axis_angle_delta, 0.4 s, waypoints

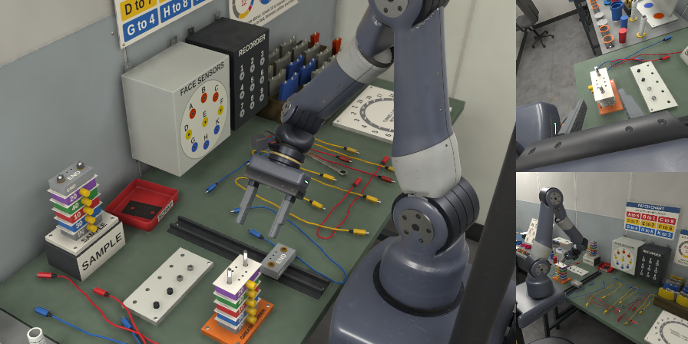R 348 95 195, 1 71 -71, 100 -1 1, 61. Base. Camera -93 826 943, 42 -69 -59, -85 -52 1

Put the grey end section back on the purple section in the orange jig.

position: 0.3 -8.2 -3.1; rotation: -0.05 0.31 0.95 0.2
base: 0.0 0.0 0.0
